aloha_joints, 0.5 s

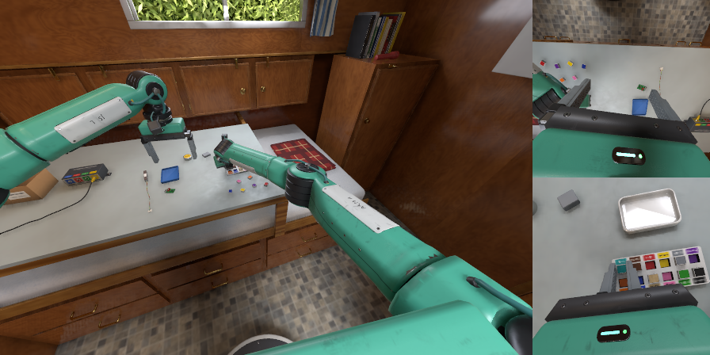R joints 77 -7 -85 31 -127 53 37, 880 44 28, 59 5 -81, 17 -98 6, 18. L joints 95 33 -81 82 -87 102 -130, 670 191 245, 0 0 -100, 0 100 0, 110. Torso joints 642. Camera 140 -14 580, 74 -14 -66, -18 -98 0
[1.662, 0.577, -1.412, 1.432, -1.526, 1.786, -2.276, 1.00, 1.343, -0.124, -1.486, 0.546, -2.213, 0.932, 0.654, 0.16, 0.642]

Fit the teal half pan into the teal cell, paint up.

[1.662, 0.577, -1.412, 1.431, -1.526, 1.786, -2.277, 1.00, 1.343, -0.137, -1.495, 0.529, -2.220, 0.935, 0.651, 0.12, 0.642]
